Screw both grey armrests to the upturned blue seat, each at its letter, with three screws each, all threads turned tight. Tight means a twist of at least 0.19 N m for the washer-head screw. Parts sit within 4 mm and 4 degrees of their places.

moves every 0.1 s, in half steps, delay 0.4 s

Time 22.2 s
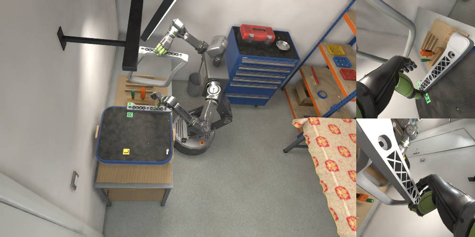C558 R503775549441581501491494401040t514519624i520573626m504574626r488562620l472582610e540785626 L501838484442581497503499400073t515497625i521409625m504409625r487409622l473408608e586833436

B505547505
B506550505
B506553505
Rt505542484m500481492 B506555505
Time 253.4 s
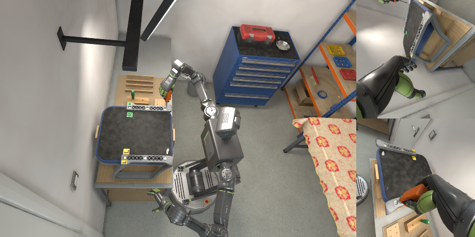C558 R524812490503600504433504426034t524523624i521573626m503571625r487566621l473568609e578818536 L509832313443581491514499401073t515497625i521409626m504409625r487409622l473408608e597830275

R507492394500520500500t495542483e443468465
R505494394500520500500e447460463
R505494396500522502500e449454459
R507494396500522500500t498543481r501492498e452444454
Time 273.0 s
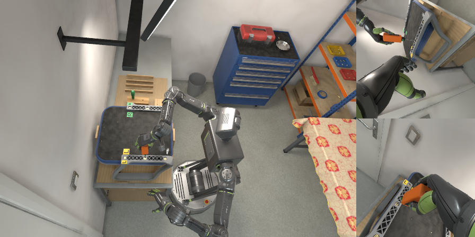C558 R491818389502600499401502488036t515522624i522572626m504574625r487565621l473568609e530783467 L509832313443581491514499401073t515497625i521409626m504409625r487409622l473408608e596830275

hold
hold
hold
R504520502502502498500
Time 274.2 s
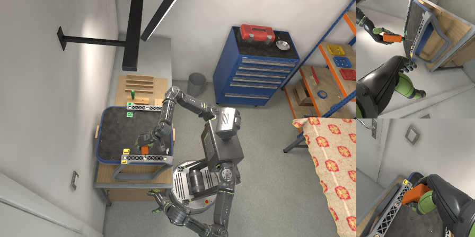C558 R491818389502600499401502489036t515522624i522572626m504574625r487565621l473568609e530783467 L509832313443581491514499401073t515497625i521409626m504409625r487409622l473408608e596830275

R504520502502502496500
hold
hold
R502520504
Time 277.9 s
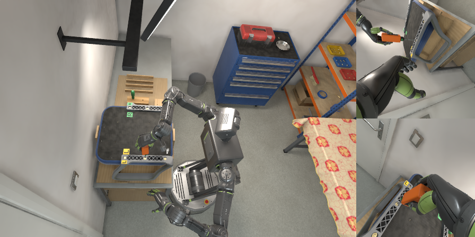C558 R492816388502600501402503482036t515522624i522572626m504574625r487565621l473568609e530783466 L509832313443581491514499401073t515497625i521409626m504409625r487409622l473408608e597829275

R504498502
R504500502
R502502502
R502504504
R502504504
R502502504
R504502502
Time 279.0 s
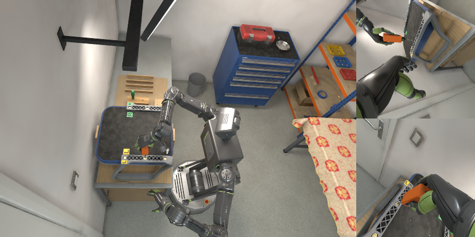C558 R492818388502600501402503482036t515522624i522572626m504574625r487565621l473568609e530784466 L509832313443581491514499401073t515497625i521409626m504409625r487409622l473408608e597829275

R502512504
R502512504502502498500
Rt509542482m500483495r501495499
hold
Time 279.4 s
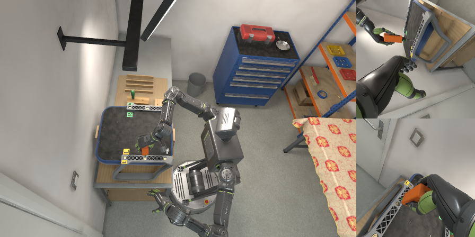C558 R492819388502600501402502482036t515522624i522572626m504574625r487565621l473568609e530783467 L509832313443581491514499401073t515497625i521409626m504409625r487409622l473408608e597829275

Rt519542483i497477492m498481495r501492498
R502496504500500500500t524543483i497480493r501491497
Rt527543482
Rt528544481
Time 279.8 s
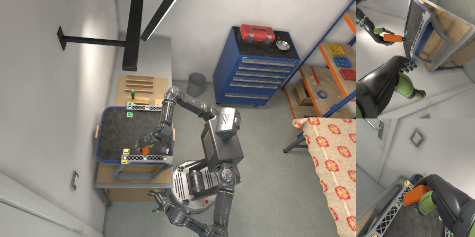C558 R492819388501600501402501481035t504523622i523570625m506577625r487567622l473568609e530783467 L509832313443581491514499401073t515497625i521409626m504409625r487409622l473408608e597829275

hold
Rt529545480
R503496506500500500500
R507496513496486500500
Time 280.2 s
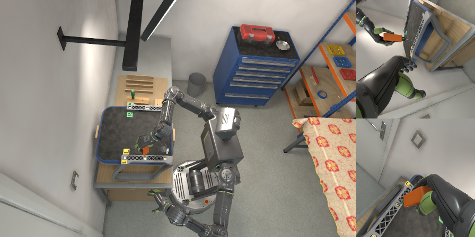C558 R492819388501600501402501478035t500522622i522567625m507576625r486567622l473568609e530784467 L508832313443581491514499401073t515497625i521409626m504409625r487409622l473408608e597829275

R509496515496476500500
R507496513498472500500
R505498508500470500500t523544480i498476492m497481494r501496499
R505498507500470500500i498474491r500499500
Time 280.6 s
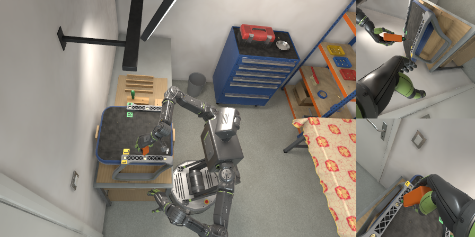C558 R492819388501600500403501476035t502522623i522568625m507576625r486567622l473568609e530784468 L509832313443581491514499401073t515497625i521409626m504409625r487409622l473408608e597829275

R506498505502468498500r500501500
R506498503502468500500t516543480r500503501
R506498503500468500500
R506498503500468500500t510543480m500485495r500501500e495514506
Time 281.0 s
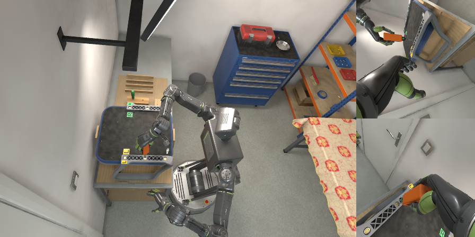C558 R492819389501600498411500454036t512523623i522572626m505576626r487563621l473568609e529788475 L508832313443581491514499401073t515497625i521409626m504409625r487409622l473408608e597829275

R504498502500470498500
R504498502500474498500t504542481m501488496r500499500
R504496504500480500500t501541482i499471491m501489497r501498500
R504494504500486500500t498541482i500471490m501490497
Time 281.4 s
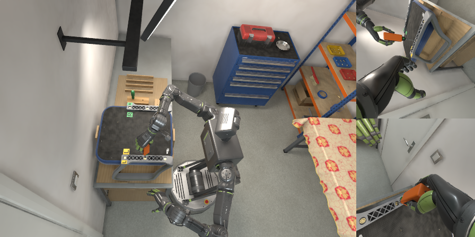C558 R492819390502600499426501433035t521523624i521573626m503573625r487565621l473568609e528792478 L508832313443581491514499401073t515497625i521409626m504409625r487409622l473408608e597829275

R504492504500490498500t496540482r501502500
R504488502500494498500t495540482
R504480502t494541482r500501500
R502464502500504500500t494541482r500495499
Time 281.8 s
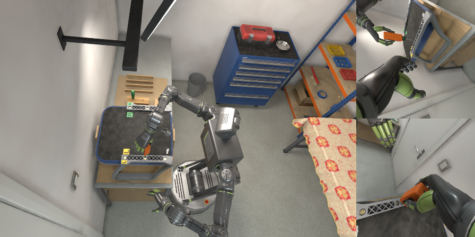C558 R493819390502600499441501419033t528524624i519573626m503571624r487564621l473568609e527795478 L509832313443581491514499401073t515497625i521409626m504409625r487409622l473408608e597829275

R492456501500512500500
R478460502500522500500t495540482m501488496r501494498
R462472501500528500500t494541482r501498499
R448484501500532500500e504480472
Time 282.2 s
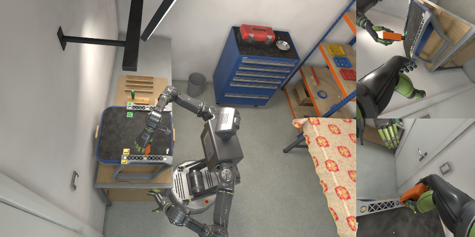C558 R493817390502600500446501416034t525524624i520574626m503572625r488566621l473568609e526795478 L509832313443581491514499401073t515497625i521409626m504409625r487409622l473408608e597829275

R440492501500534500500t495541482i500472491r501495498e505482468
R438494502500536502500r501492497
R440494501500534502500
R440494501500534502500
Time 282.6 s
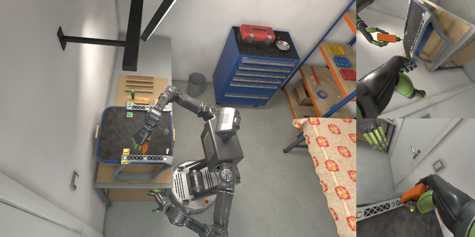C558 R488810390503600499434501425035t522523624i520573626m503572625r487566622l473568609e527790474 L509832313443581491514499401073t515497625i521409626m504409625r487409622l473408608e597829275

R444494501500534502500t499542481m501486495r501494499
R448494501500532502500
R456498502500526502500
R468506503500518502500
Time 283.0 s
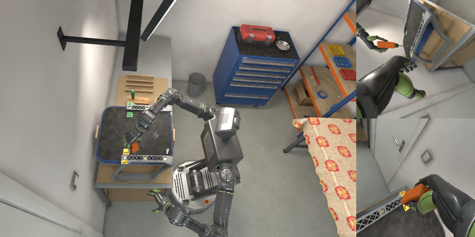C558 R474809389503600499417502444036t517522624i521572626m503574625r487566621l473568609e528787466 L508832313443581491514499401073t515497625i521409626m504409625r487409622l473408608e597829275

R484508503500510502500
R496504504
hold
hold
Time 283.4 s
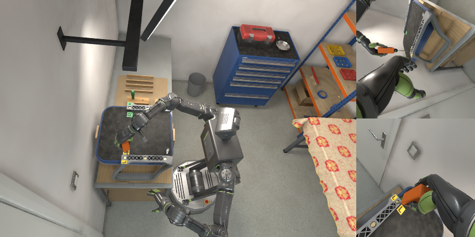C558 R462809389502600499407502464036t513522624i522572626m504575625r487566622l473568609e528787455 L509832313443581491514499401073t515497625i521409626m504409625r487409622l473408608e597829275

Rt504542482i499475492m500484495
hold
hold
hold
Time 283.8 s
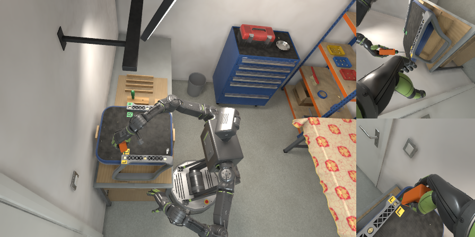C558 R459811389501600499405501468036t512522624i522572626m504575625r487566622l473568609e528788454 L509832313443581491514499401073t515497625i521409626m504409625r487409622l473408608e597829275

hold
Rt505542482r501495498
hold
R502496504500502500500
hold
R504496502
R504496502
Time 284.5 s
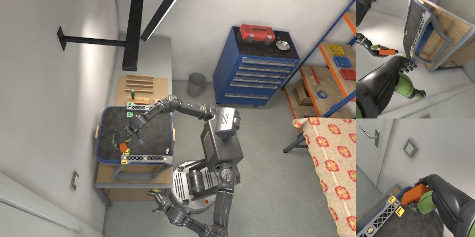C558 R460811389501600499405501468036t513522624i522572626m504575625r487566621l473568609e528788454 L509832313443581491514499401073t515497625i521409626m504409625r487409622l473408608e597829275

R502506502
R500516500t506542482r501495499
R500518500
R502512502
R504504504i498474492r501497499
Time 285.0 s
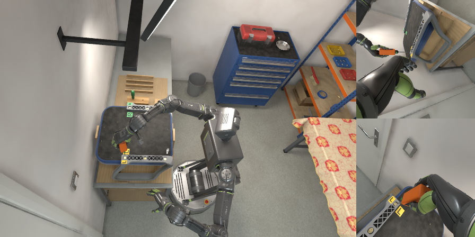C558 R459811389502600499405501469036t513522624i522572626m504575625r487566621l473568609e528788453 L509832313443581491514499401073t515497625i521409626m504409625r487409622l473408608e597829275

hold
R504496502
hold
hold
